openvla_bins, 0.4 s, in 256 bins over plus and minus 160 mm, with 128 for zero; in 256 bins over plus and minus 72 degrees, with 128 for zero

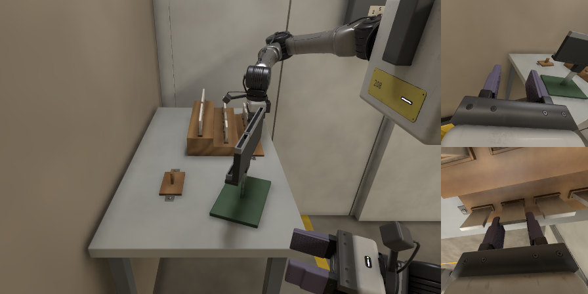R 119 -74 953, -2 87 50, -2 -50 86, 42. L 113 158 392, -94 -19 27, 33 -47 82, 48. Base. Camera 474, 2 -87 -50

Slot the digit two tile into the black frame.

128 125 126 128 128 128 0 128 128 128 128 128 128 129 128 128 128
